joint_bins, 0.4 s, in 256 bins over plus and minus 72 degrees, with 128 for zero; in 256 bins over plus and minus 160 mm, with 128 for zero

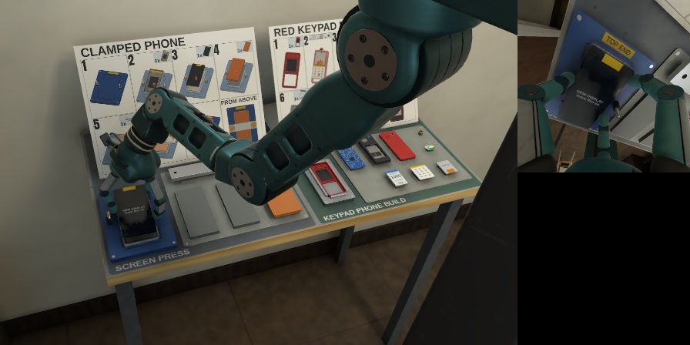R joints 0 25 68 37 -78 109, 544 63 27, 0 0 -100, -39 -92 0, 86, tips 0 -57 153, 43 25 152, -41 24 153. Torso joints 776. Base. Camera -151 439 818, 51 -54 -67, -68 -73 7

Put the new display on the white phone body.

128 128 127 128 128 128 122 128 128 128 128 128 128 128 128 128 128 128 128 128
